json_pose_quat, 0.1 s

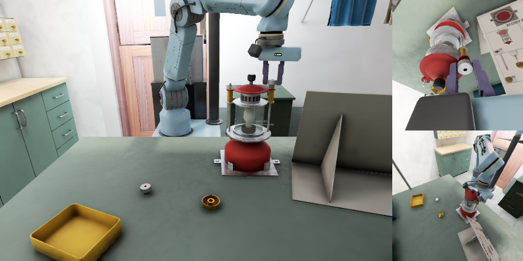R 474 330 259, 1 1 -100, 36 93 1, 25. Base. Camera 1184 180 405, -92 -7 -39, -6 100 -3
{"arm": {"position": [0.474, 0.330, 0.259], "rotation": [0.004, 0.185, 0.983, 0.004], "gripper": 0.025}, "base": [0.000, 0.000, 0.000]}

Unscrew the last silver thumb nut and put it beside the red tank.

{"arm": {"position": [0.475, 0.330, 0.259], "rotation": [0.003, 0.109, 0.994, 0.004], "gripper": 0.016}}
